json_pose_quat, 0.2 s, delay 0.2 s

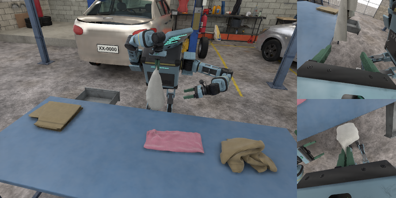R 513 22 1128, 0 1 -100, -13 -99 -1, 3. L 499 241 936, 0 -94 -34, -100 0 0, 92. Base. Camera 1710 193 1588, -84 -16 -51, -20 98 2
{"right": {"position": [0.513, 0.022, 1.128], "rotation": [0.004, -0.998, 0.063, 0.002], "gripper": 0.003}, "left": {"position": [0.499, 0.241, 0.936], "rotation": [0.407, 0.580, -0.578, 0.405], "gripper": 0.092}, "base": [0.000, 0.000, 0.000]}

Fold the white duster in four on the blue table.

{"right": {"position": [0.513, 0.019, 1.124], "rotation": [0.004, -0.975, 0.221, 0.002], "gripper": 0.005}, "left": {"position": [0.500, 0.239, 0.949]}}
